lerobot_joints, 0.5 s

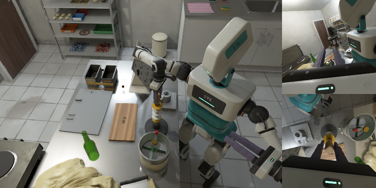R joints 118 63 -80 129 -57 108 -36, 288 -244 307, 1 0 -100, 94 33 1, 43. L joints 49 58 1 98 -32 89 -47, 361 229 508, -5 -100 -7, -98 6 -18, 32. Torso joints 381. Base. Camera 895 316 1210, -45 -53 -72, -74 67 -3
{"right_j1.pos": 118.3, "right_j2.pos": 63.0, "right_j3.pos": -79.9, "right_j4.pos": 129.4, "right_j5.pos": -56.7, "right_j6.pos": 107.7, "right_j7.pos": -36.5, "right_grip.pos": 33, "left_j1.pos": 48.7, "left_j2.pos": 57.8, "left_j3.pos": 0.5, "left_j4.pos": 98.0, "left_j5.pos": -32.4, "left_j6.pos": 88.5, "left_j7.pos": -46.8, "left_grip.pos": 25, "t1.pos": 381.3, "forward.pos": 0.0, "left.pos": 0.0, "turn_left.pos": 0.0}

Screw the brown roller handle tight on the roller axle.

{"right_j1.pos": 110.6, "right_j2.pos": 62.4, "right_j3.pos": -71.2, "right_j4.pos": 129.4, "right_j5.pos": -57.6, "right_j6.pos": 110.7, "right_j7.pos": -95.7, "right_grip.pos": 33, "left_j1.pos": 48.7, "left_j2.pos": 57.8, "left_j3.pos": 0.5, "left_j4.pos": 98.1, "left_j5.pos": -32.4, "left_j6.pos": 88.5, "left_j7.pos": -46.8, "left_grip.pos": 25, "t1.pos": 381.3, "forward.pos": 0.0, "left.pos": 0.0, "turn_left.pos": 0.0}
